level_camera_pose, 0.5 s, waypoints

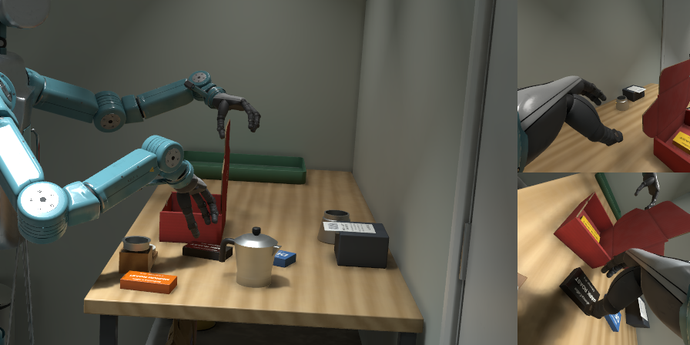R -99 478 1768, 34 94 1, 29 -11 95, 72, tips 15 4 124, 21 90 126, 4 90 126. L -42 324 2208, 12 74 -66, -91 35 23, 70, tips 15 -4 124, 21 -90 125, 4 -89 125. Base. Camera 548, 1 19 98, 100 -6 0
R475619692534594501529489595072t500500500i500500500m500500500 L490581802512574434409535523070t500500500i500500500m500500500 B500500500

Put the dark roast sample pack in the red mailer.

R477630692535594501529489595066t500504500i500497500m500496500 L490581802512574434409535523071i500501500
